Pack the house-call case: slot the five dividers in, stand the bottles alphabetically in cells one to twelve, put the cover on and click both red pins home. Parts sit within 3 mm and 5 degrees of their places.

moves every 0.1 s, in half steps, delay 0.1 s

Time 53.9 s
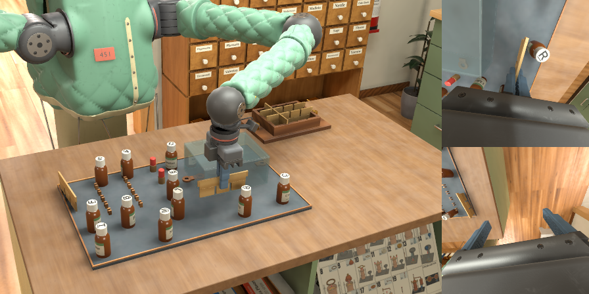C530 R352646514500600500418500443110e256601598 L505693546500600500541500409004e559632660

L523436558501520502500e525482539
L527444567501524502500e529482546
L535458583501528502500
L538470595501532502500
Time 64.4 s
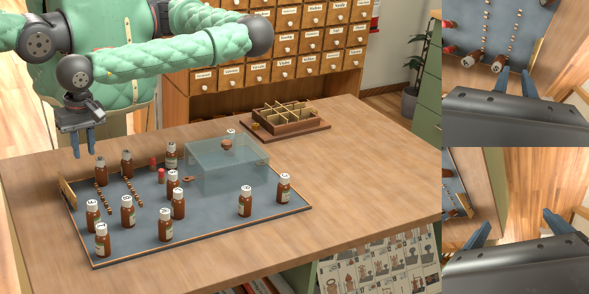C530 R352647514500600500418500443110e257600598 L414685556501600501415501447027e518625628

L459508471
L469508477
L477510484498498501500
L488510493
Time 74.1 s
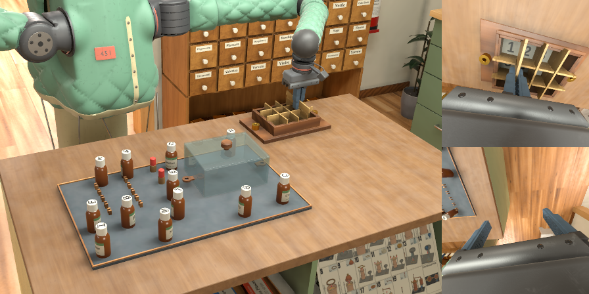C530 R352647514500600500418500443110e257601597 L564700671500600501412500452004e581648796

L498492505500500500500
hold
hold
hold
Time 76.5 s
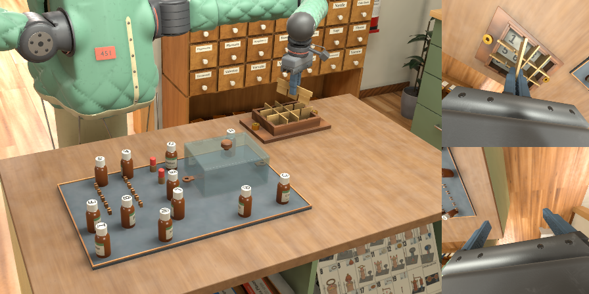C530 R352646515500600500418500443110e257601597 L559687670500600499438499421004e581646794

L495498498498480501500
L495496498497480499500
L493498499500482500500
L493498499500482500500
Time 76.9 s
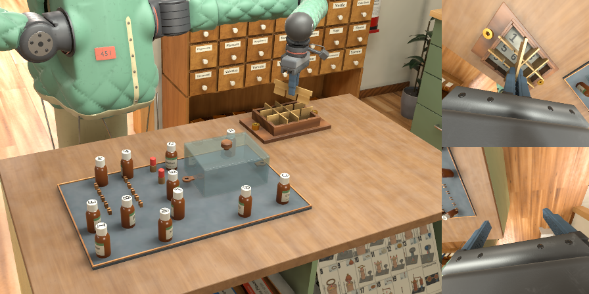C530 R352646515500600500418500443110e257601597 L558687669500600498452498412004e582645793

L495498498500482500500
L495498498500482500500
L493498499500482500500
L493496499498482501500
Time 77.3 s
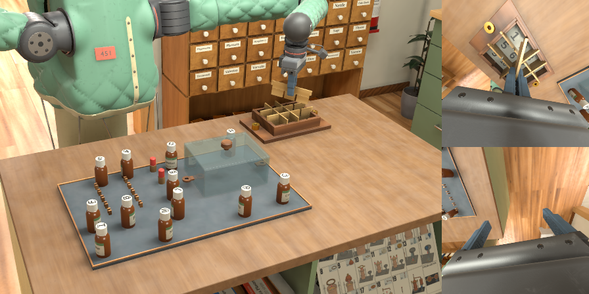C530 R352646515500600500418500443110e257601597 L557687668500600498464498407004e582645792

L493496499497482499500
L493498499499482498500
L493500499500480500500
L495500498501480502500
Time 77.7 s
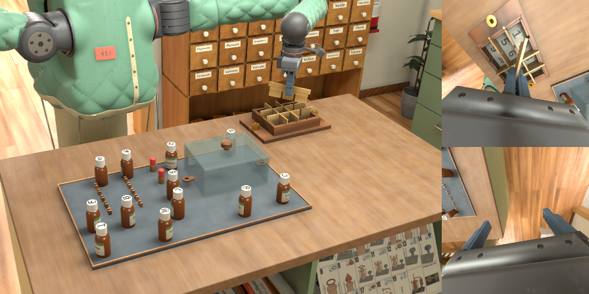C530 R352646515500600500418500443110e257601597 L555687667501600497478498402004e582645791

L495500498500482500500
L496506500500488500500
L496514502500492500500
L498514501
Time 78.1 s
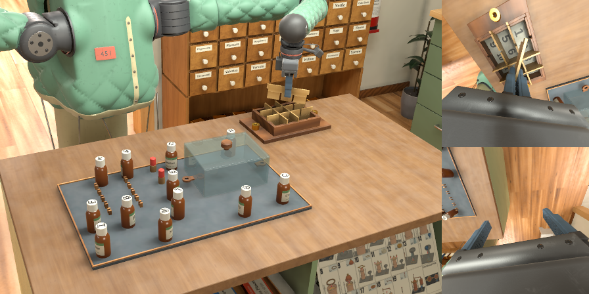C530 R352646515500600500418500443110e257601597 L554689667501600498488498401004e583645790

L500508500
L501502502
hold
hold
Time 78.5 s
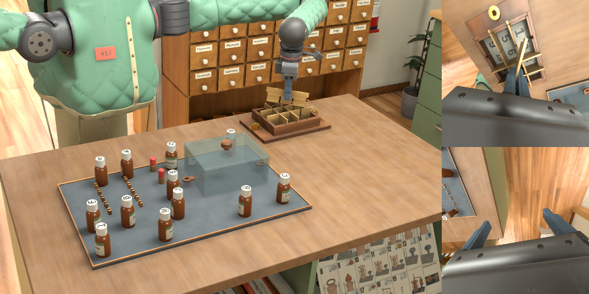C530 R352646515500600500418500443110e257601597 L554690666501600498488498401004e583645790

hold
L501500502
L501502502
L501504502
L501506502
L501506502
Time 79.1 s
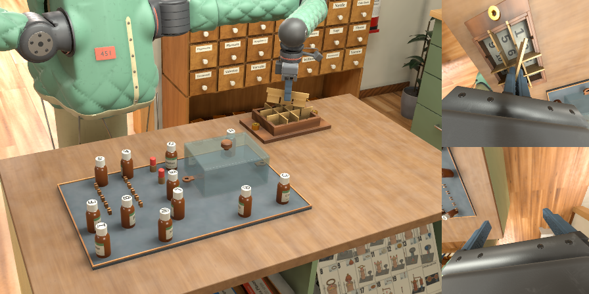C530 R352646515500600500418500443110e257601597 L554691666501600498488498401004e583646790

L499506503
L499506503
L501506502
L501506502
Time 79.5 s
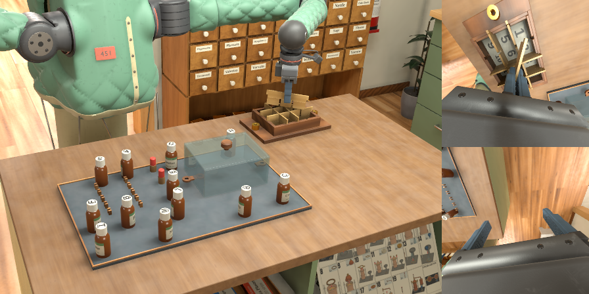C530 R352646515500600500418500443110e257601597 L554693666501600498488498401004e583646790

L499506503
L499504503
L500506500
L500508500
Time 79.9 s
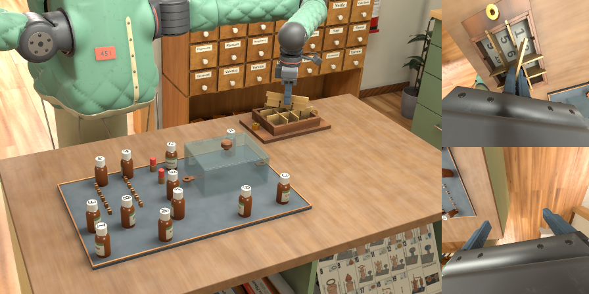C530 R352646515500600500418500443110e257601597 L554694666502600498488498401004e583646790

L499512503
L499514503
L501498502500500500500
L502496504499500503500
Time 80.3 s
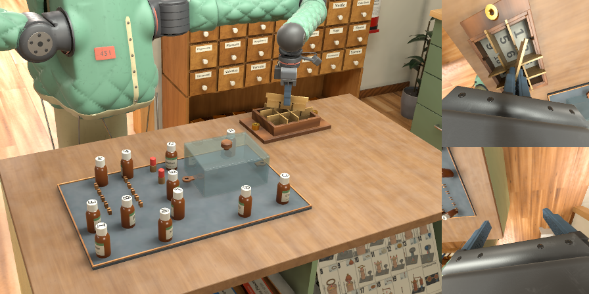C530 R352647515500600500418500443110e257600597 L554695666503600498488498401004e583647790

hold
hold
hold
hold
